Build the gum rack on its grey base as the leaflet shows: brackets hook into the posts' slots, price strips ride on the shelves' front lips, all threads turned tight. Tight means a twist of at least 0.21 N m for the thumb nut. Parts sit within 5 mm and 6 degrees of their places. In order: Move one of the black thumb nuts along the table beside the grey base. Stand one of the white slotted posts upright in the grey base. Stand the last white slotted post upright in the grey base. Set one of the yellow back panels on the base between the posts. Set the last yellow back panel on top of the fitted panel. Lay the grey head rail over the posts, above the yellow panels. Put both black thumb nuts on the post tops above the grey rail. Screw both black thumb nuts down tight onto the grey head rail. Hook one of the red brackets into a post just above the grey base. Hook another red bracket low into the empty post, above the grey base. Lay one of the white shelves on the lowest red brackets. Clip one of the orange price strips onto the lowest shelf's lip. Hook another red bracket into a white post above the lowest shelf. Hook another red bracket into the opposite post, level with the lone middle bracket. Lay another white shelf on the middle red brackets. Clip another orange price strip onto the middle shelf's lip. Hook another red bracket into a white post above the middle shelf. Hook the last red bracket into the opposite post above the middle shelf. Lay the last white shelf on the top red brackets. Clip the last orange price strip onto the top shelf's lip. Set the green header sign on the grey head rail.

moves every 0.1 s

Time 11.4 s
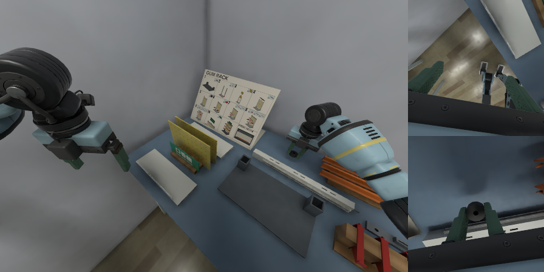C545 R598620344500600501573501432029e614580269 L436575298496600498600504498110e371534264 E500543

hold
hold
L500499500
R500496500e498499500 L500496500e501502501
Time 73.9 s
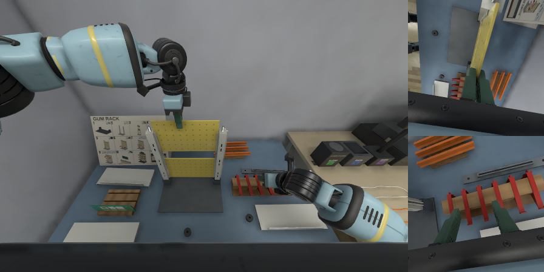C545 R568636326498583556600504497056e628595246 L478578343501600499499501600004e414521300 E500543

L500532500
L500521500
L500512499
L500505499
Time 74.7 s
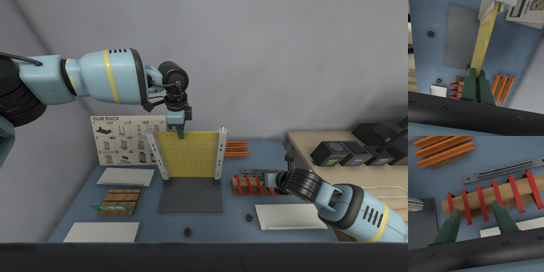C545 R568636326498583556600504497052e628595246 L478591343500600499500501600009e414526301 E500543

L500501500500500500500
hold
R500500501500501501500 L500497500
R503501504498504503500 L500486500
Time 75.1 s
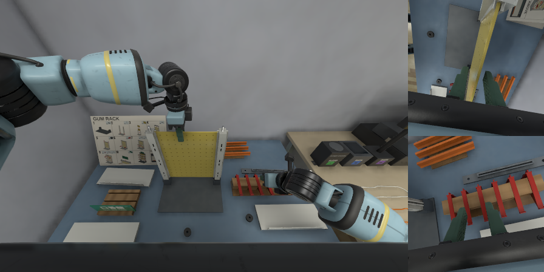C545 R568636327498582557600505497034e628595246 L478591342500600499500501600028e414526301 E500543

R505502507496507507500 L500473499e501484495
R508501509495510509500 L501465496501499500500
R510501510494512510500 L501463490501497500500
R510502511493512511500 L498464478501495500500
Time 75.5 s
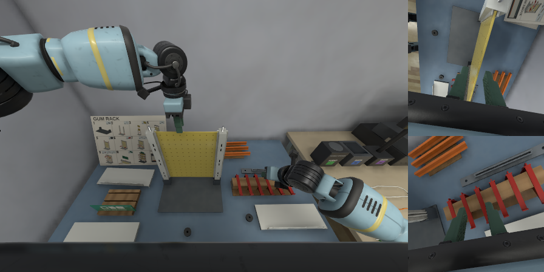C545 R571637330495586551597516482034e628596247 L478578341500600500497500600028e413519299 E500543

R509501512493512511500 L492466467501494499500
R509500512493513510500 L480474461502493499500
R509499512493513510500 L469484461502492499500
R509499512493513509500 L460495466501493499500e455494471
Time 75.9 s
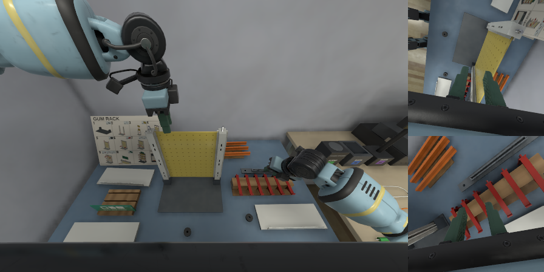C545 R575637336489590543588529462034e626596250 L471566325502600504487496599028e400511290 E500543

R510500512493514509500 L454502472500493499500
R510500512492514509500 L450508478500493499500
R510500512492513508500 L449513484500494500500
R509499512492513508500 L448516489499494500500
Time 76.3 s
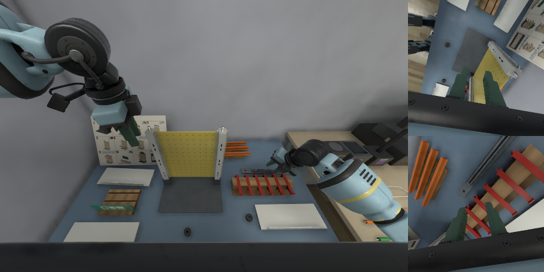C545 R579637341485593535574534441034e623597254 L450569315503600505477496597028e380515277 E500543

R510499512492514508500 L448517493499494500500e464521468
R510499512492514507500 L448518497499495500500e470521469
R510499512491514507500 L449518501499495500500
R509500512491514507500 L449519504499495501500
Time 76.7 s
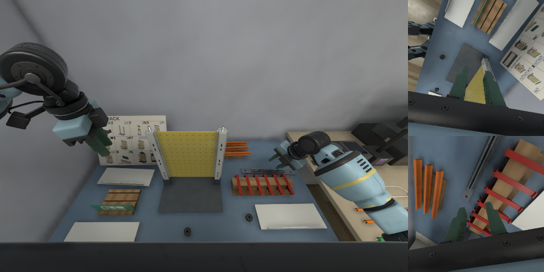C545 R584637346480594526555533423034e620598260 L427577314503600504469497595028e366526263 E500543

R510501513491514506500 L449519506499495501500
R510500513491514505500 L449518507499495501500
R510500512491514505500 L450516506499496501500
R510501512491514505500 L458511503499497501500
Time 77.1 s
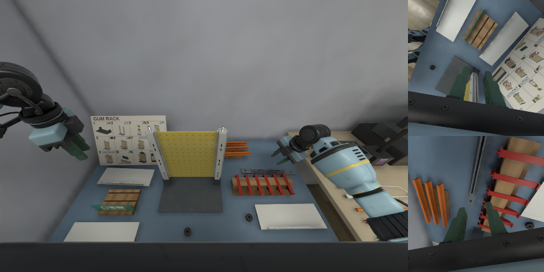C545 R588637351476595518535525410034e616597267 L405585316502600503463498593028e359535252 E500543

R510502512491514505500 L468507499499498501500
R510503512490514504500 L482503498
R510504512490514504500 L495500499500499500500
R509507511491514503500
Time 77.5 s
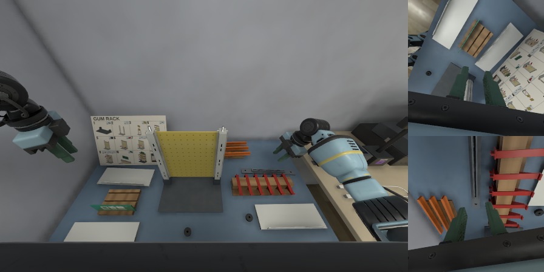C545 R592638356472596510516515402034e611594275 L396587316501600502461499592028e357538248 E500543

R508509509491514503500
R505509505492512502500
R502508502494508501500 L500500500
R500505501497504501500
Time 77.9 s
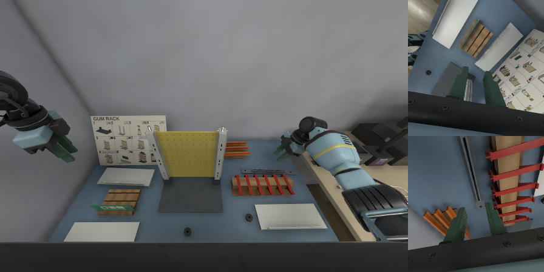C545 R594641359469595503497502400034e606592281 L396586316501600502461499592028e357538248 E500543

hold
hold
hold
R501502499 L500501500
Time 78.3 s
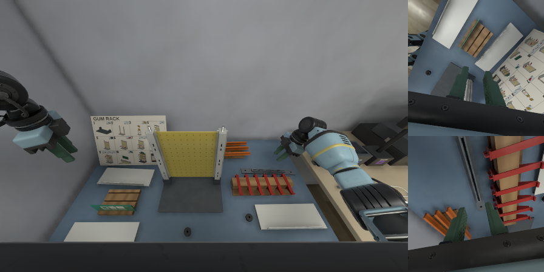C545 R594642359468595502495500400034e606592281 L396586316501600502461499592028e357538248 E500543

R500510498499500500500e501510500 L500508501499500500500e499511504
R500520497498500500500e500525501 L500518501498500500500e498529508
R499529497498500500500e499538501 L500527500e497542508
R500526500e499539501 L500527500500500500500e497543505
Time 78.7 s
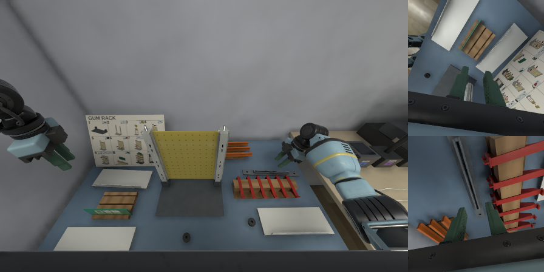C545 R594646351468595500495498400034e605595274 L397589309501600499461501592028e357541244 E500543

R500522501e499536501 L500523500e497538504
R500518501e500533502 L500519500e498533503
R500515502e499531502 L500516500e498531503
R500514503501500500500e498530502 L500516500501500500500e499531502
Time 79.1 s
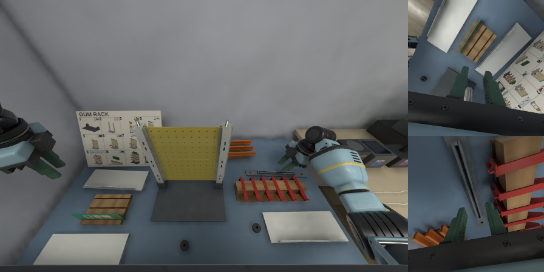C545 R594642344468595500495499400034e605598267 L396586301501600500461501592028e356545238 E500543

R500511503501500500500e498529503 L500513500e499530503
R500504502501500500500e497522503 L500506500501500500500e500524503
R500498502e497509502 L500499500501500500500e500512502
R500497502501500500500e498500501
